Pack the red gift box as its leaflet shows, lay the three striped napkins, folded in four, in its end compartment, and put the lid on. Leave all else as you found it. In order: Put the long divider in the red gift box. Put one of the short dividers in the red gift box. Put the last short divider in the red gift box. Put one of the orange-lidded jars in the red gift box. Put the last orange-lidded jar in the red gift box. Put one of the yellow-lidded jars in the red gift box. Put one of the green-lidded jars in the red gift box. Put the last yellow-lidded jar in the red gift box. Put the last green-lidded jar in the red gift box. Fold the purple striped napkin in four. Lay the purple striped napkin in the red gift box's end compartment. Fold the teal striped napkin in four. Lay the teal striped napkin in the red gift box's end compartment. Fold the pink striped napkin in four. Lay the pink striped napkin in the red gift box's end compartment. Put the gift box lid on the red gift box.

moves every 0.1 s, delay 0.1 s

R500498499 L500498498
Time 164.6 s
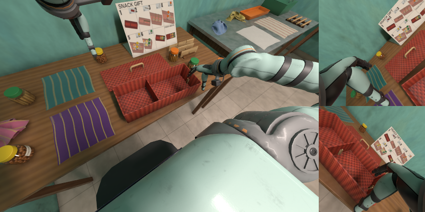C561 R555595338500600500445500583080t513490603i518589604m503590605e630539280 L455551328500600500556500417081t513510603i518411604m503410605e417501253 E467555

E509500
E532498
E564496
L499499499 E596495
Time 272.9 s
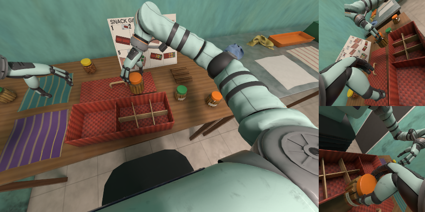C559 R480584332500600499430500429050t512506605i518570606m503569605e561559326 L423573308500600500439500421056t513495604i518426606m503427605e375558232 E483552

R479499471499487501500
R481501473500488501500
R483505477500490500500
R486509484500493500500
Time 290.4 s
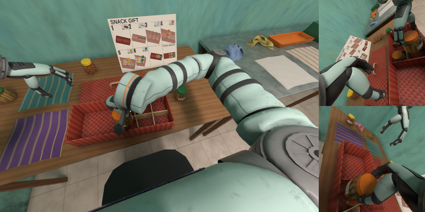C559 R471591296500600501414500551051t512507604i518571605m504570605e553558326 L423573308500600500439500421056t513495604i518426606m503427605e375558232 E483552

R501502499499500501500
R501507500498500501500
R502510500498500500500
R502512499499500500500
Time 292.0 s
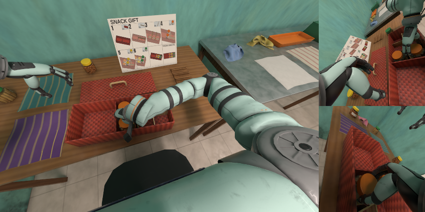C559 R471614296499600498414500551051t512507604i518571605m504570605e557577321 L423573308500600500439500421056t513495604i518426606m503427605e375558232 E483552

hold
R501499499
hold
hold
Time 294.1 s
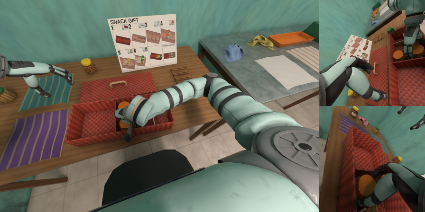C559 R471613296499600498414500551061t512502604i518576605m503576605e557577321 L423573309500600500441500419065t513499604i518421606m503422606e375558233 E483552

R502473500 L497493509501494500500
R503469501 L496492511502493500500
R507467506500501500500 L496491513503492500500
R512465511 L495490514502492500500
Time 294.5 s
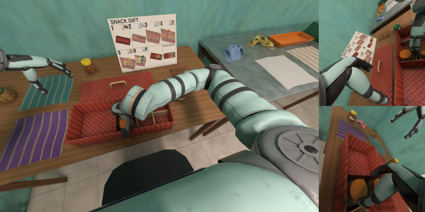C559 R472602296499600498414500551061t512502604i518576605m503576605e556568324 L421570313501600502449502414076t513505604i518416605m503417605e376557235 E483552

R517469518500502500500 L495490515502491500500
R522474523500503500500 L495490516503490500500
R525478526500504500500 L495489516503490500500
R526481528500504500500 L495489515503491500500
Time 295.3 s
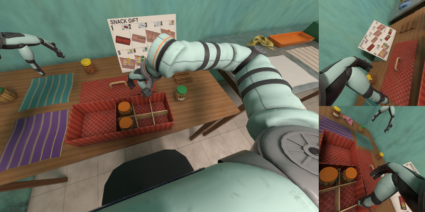C559 R490581317499600498419500558061t512502604i518576605m503576605e579553325 L415563328500600508475508404076t513505604i518416605m503417605e378553243 E483552

R527483528501504499500 L494489515503490500500
R526482528501504499500 L495489516503490500500
R526482528501504500500 L494490515503490500500
R526482528501504500500 L493490515503491500500
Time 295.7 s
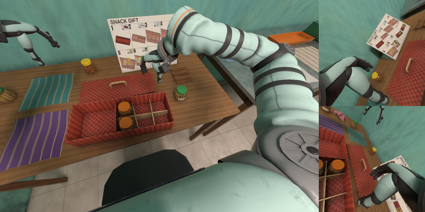C559 R501573330499600499422500563061t512502604i518576605m503576605e592548321 L412559336499599512490512401076t513505604i518416605m503417605e380551248 E483552

R526482528500504500500e514497492 L494490516502491500500
R525482527500504500500e511497493 L494490516502490500500
R526483527501504499500 L494490515503490500500
R526483527501503499500 L494490514503490500500
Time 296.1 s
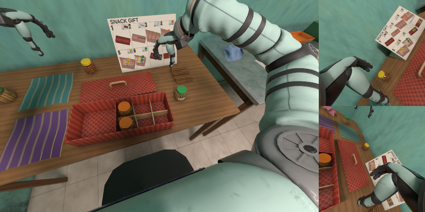C559 R512566343499600499426500567061t512502604i518576605m503576605e600545316 L408555343498599514505514401076t513505604i518416605m503417605e383548254 E483552

R524483526501503500500 L495490514503491500500
R522484524501504500500 L495491514502492500500
R520486521 L495492512502493500500
R517487518500502499500 L495492509502493500500
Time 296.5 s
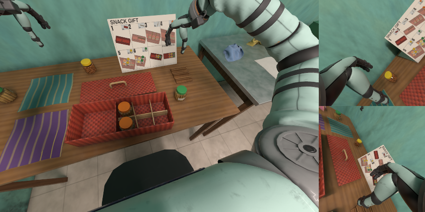C559 R523559355499600500429500571061t512502604i518576605m503576605e604542314 L405551351496598517519517403076t513505604i518416605m503417605e386546259 E483552

R514489515501503499500 L496493507502494500500
R511491512 L497494506502495500500
R509493508500501500500 L498496505
R506494505500501500500 L499497503501498500500
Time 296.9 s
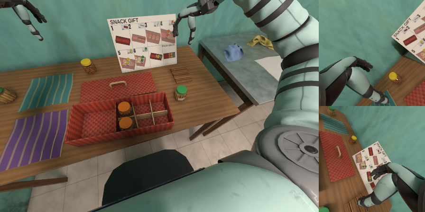C559 R529555363500600500432500573061t512502604i518576605m503576605e604540313 L403549355495598519528520406076t513505604i518416605m503417605e388544262 E483552

R503496503 L499497501
R501498500
hold
hold
hold
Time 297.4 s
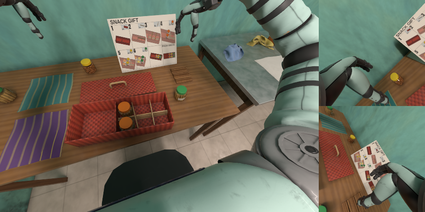C559 R531554365500600500432500574061t512502604i518576605m503576605e605540313 L403548356494598519530520407076t513505604i518416605m503417605e389544263 E483552

hold
R499498498
R498498498 L499498498
hold
L500499498
hold
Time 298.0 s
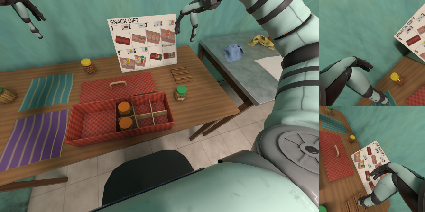C559 R531554365500600500432500574061t512502604i518576605m503576605e604540313 L402548356494598519530520407076t513505604i518416605m503417605e389544263 E483552

hold
R500501499 L500500499e502506503
R500506500e499506502 L500506499e501510505
R500512500e500510503 L500513500e499515505
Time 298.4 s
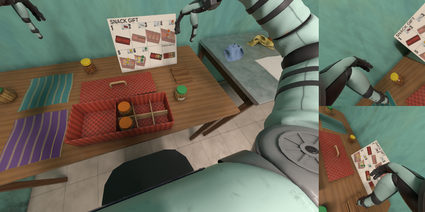C559 R531554365500600500432500574061t512502604i518576605m503576605e604540313 L403549356494598520529520407076t513505604i518416605m503417605e389544263 E483552

R500517500e501515504 L499518500e497520506
R500522500e501519505 L499522500499500500500e496524506
R500526500499500500500e502522505 L500526500e495527505
R500525499e501522505 L500526499e494526504
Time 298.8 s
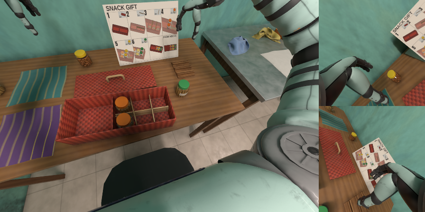C561 R532554360500600499432500574061t512502604i518576605m503576605e607536309 L404549352494598518529519406076t513505604i518416605m503417605e389543260 E483552

R500521498e501521505 L500522499e495524505
R500517498e500520505 L500516498e496521506
R500517499e500519506 L500517498e496520506
R500517499e500519506 L500517499e496521506
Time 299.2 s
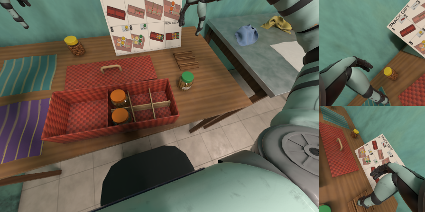C564 R534553354500600499433501574061t512502604i518576605m503576605e611534304 L406548346494598519529519406076t513505604i518416605m503417605e388543256 E483552

R500518499e500520506 L500517499e496521506
R500516499e500519506 L500517499e496519506
R500515499e499519506 L500515499e496519506
R500515499e499519506 L500515498e496519506
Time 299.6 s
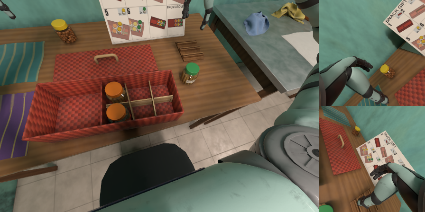C567 R536550349500600499433501574061t512502604i518576605m503576605e614531299 L408546341494598518529519406076t513505604i518416605m503417605e387540251 E483552

R501514498e499519506 L500515498e495518506
R500517498e500521506 L500517498e495520506
R500516499e499521506 L500516498e495520506
R501514498e500520506 L501513498e495517506
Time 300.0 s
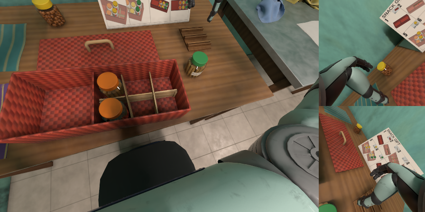C570 R539546342500600499433501574061t512502604i518576605m503576605e617527294 L411541334494598519528519406076t513505604i518416605m503417605e386537247 E483552

R501513497e499522506 L501512497e495517506
R501508497501500500500e498520507 L501507497e496515506
R500501497e498511505 L501500497501500500500e498506504
R500497497e498503503 L500496496
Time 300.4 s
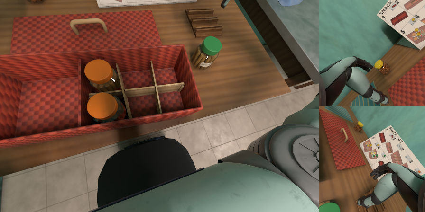C573 R542538334500600500434500575061t512502604i518576605m503576605e619522287 L414533327495598519528520406076t513505604i518416605m503417605e386530242 E483552

hold
hold
hold
R500501500 L500501501
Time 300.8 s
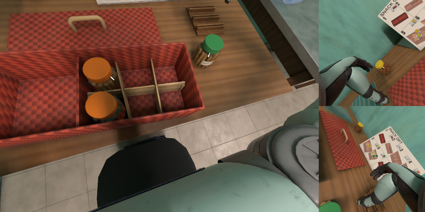C573 R542537333500600500434500575061t512502604i518576605m503576605e619522287 L414532327494598520528521406076t513505604i518416605m503417605e385529242 E483552

Le500496499
L501499499e498483491
Le499475489
Le499477488
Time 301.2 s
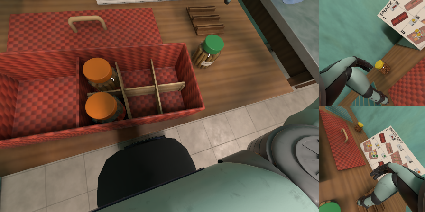C573 R542537333500600500434500575061t512502604i518576605m503576605e620522287 L414532327494598520528520406076t513505604i518416605m503417605e385526240 E483552

Le501478491
Re498503503 Le503479492
Le504479493
Le505480494
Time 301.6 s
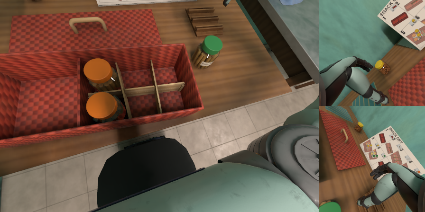C573 R542538334500600500434500575061t512502604i518576605m503576605e619522287 L414532327494598519528520406076t513505604i518416605m503417605e385515235 E483552

Le505482495
hold
hold
hold
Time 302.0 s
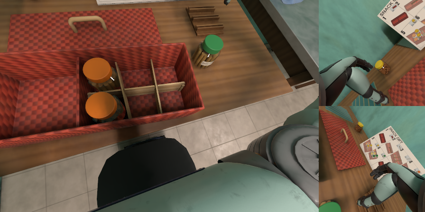C573 R542537333500600500434500575061t512502604i518576605m503576605e619522287 L414532327494598520528520406076t513505604i518416605m503417605e387508232 E483552

L498501505
L497502510
L496503515
L494504519
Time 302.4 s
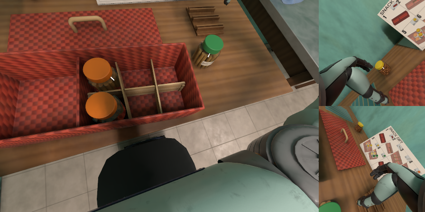C573 R542537334500600500434500575061t512502604i518576605m503576605e619522287 L413533330495598519528520406076t513505604i518416605m503417605e387508233 E483552

L493506523
L492506526
L492507528
L492507529501500501500
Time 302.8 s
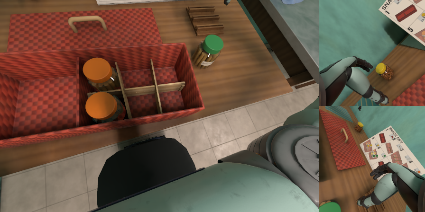C573 R542537333500600500434500575061t512502604i518576605m503576605e619522287 L409536342495598519528520406076t513505604i518416605m503417605e390510241 E483552

L492507529
L491506529
L491506529
L492508528
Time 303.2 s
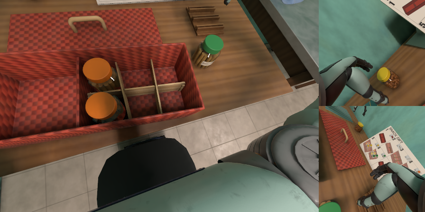C573 R542537333500600500434500575061t512502604i518576605m503576605e619522287 L405540355495598519528520406076t513505604i518416605m503417605e396514252 E483552

L492510526e521510524
L493512522e520511521
L495513517e517513517
L496513512e514512514
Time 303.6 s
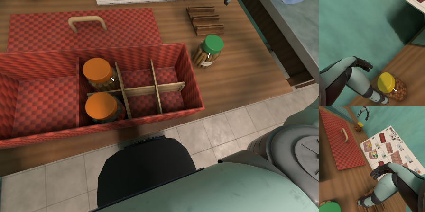C573 R542537333500600500434500575061t512502604i518576605m503576605e619522287 L402545366494598519528520406076t513505604i518416605m503417605e404518261 E483552

L497511508e512509512
L498508504
L500504500
hold
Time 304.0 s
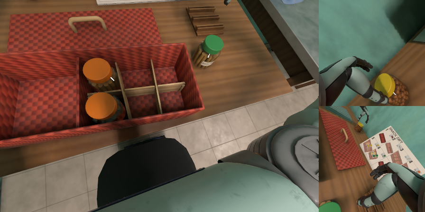C573 R542537333500600500434500575061t512502604i518576605m503576605e619522287 L400550370494598519528520406076t513505604i518416605m503417605e408521265 E483552

L500498498
hold
Lt500499500
L501501498499500500500i500501500m500501500
L500504499498500499500
L500506499497500499500
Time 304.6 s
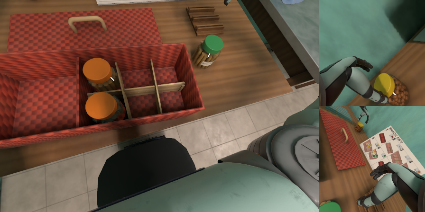C573 R542537333500600500434500575061t512502604i518576605m503576605e619522287 L401551370494598519528520406075t513504604i518417606m503417605e408522266 E483552

L501507498496500499500
L500507498496500499500
L500506498497500499500
L500506498497500499500
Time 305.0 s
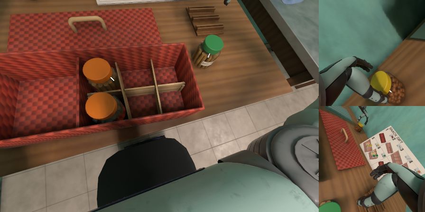C573 R542538333500600500434500575061t512502604i518576605m503576605e619522287 L401554371496599513528514405074t513504604i518417606m503417605e411523268 E483552

L500507498496500499500
L501506498497500499500
L501505498498500499500
hold
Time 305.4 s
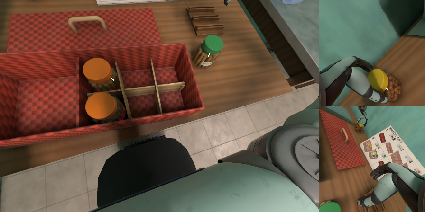C573 R542538333500600500434500575061t512502604i518576605m503576605e619522287 L401558371498600508528509404074t513504604i518417606m503417605e415525271 E483552

hold
hold
hold
hold
L501498495
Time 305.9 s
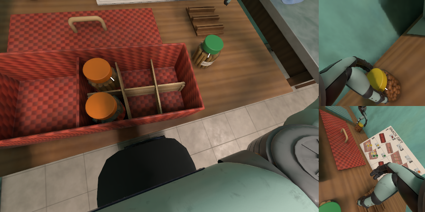C573 R542537333500600500434500575061t512502604i518576605m503576605e619522287 L400558371498600507528507404074t513504604i518417606m503417605e416525272 E483552

hold
hold
hold
Lt500494500i500505500m500505500
Lt500488500i500511500m500511500
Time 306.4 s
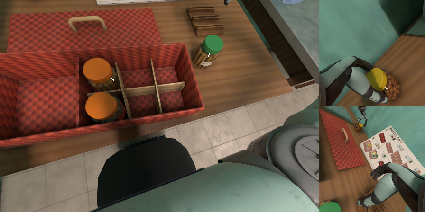C573 R542538333500600500434500575061t512502604i518576605m503576605e619522287 L401558371498600507528508404074t513504604i518417606m503417605e415525271 E483552

Lt500488500i500511500m500512500
Lt500499500i500499500m500500499
Lt500493500i500503500m500502500
Lt501483499i499510500m500505500
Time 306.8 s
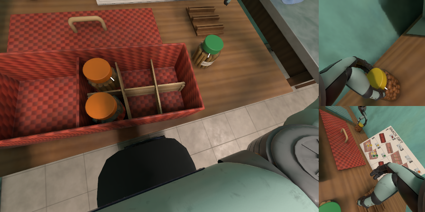C573 R542538333500600500434500575061t512502604i518576605m503576605e619522287 L401558371498600507528508404055t513494604i518426606m503427605e415525271 E483552

Lt501474496i499517498m500509499
Lm500508499
Lt501475495i500517498m501510498
hold
